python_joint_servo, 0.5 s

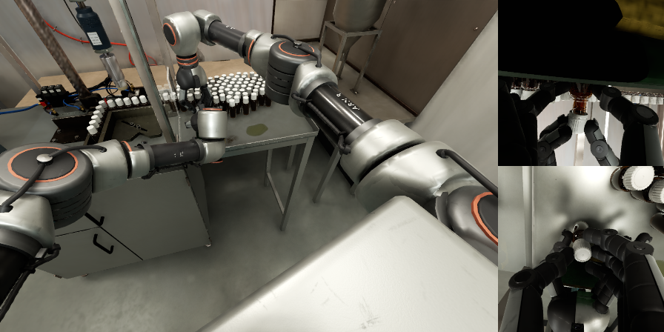R joints 92 15 -87 32 -93 93 -74, 746 -198 956, 1 0 -100, 2 -100 0, 17, tips 0 -16 144, 23 11 145, 0 19 147, -23 11 145. L joints 86 -17 -119 62 34 -62 16, 740 -197 907, 84 -9 -53, 9 100 -2, 23, tips 0 22 144, 23 -78 145, 0 -19 146, -23 -84 143. Torso joints 641. Camera 117 -39 1368, 56 -33 -76, -50 -86 0
right.servo_j([1.600, 0.257, -1.511, 0.552, -1.616, 1.623, -1.295])
right.gripper.move(0.017)
right.move_thumb(0.000, -0.016, 0.144)
right.move_index(0.023, 0.011, 0.145)
right.move_middle(0.000, 0.019, 0.147)
right.move_ring(-0.023, 0.011, 0.145)
left.servo_j([1.497, -0.290, -2.072, 1.083, 0.590, -1.075, 0.280])
left.gripper.move(0.023)
left.move_thumb(0.000, 0.022, 0.144)
left.move_index(0.023, -0.078, 0.145)
left.move_middle(0.000, -0.019, 0.146)
left.move_ring(-0.023, -0.084, 0.143)
torso.move(0.641)

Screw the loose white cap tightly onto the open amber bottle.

right.servo_j([1.598, 0.256, -1.513, 0.548, -1.612, 1.621, -1.796])
right.gripper.move(0.002)
right.move_thumb(0.000, -0.010, 0.142)
right.move_middle(0.000, 0.009, 0.144)
left.gripper.move(0.009)
left.move_thumb(0.000, 0.013, 0.142)
left.move_middle(0.000, -0.008, 0.143)
left.move_ring(-0.023, -0.089, 0.139)
